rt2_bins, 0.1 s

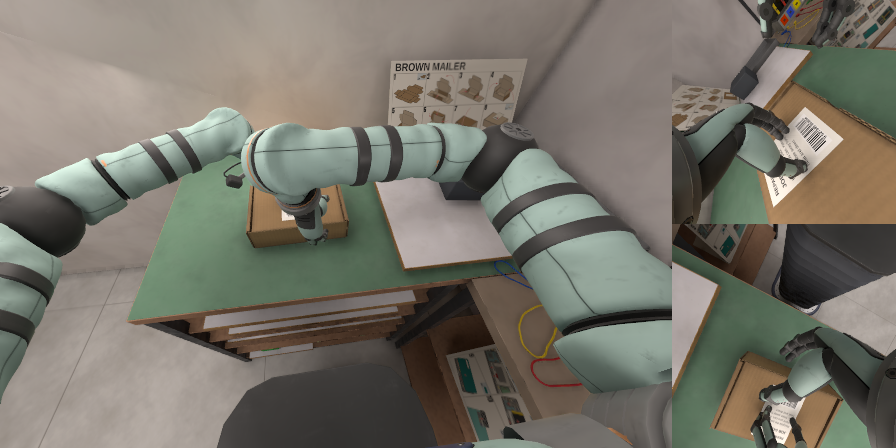R 443 -34 148, 71 -32 -63, -61 17 -78, 54, tips 12 7 105, 18 73 106, 3 72 106. L 556 27 83, 0 -2 -100, 6 100 -2, 44, tips 14 -11 105, 18 -68 105, 3 -67 105. Base. Head -8 44. Camera 159 -10 503, 59 -10 -80, -14 -99 2

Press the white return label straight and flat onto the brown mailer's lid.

0 128 128 128 128 128 128 52 128 128 128 128 128 128 128 128 128 128 128 129 128 128 128 117 128 128 128 128 128 128 128 128 128 128 128 128 128 128
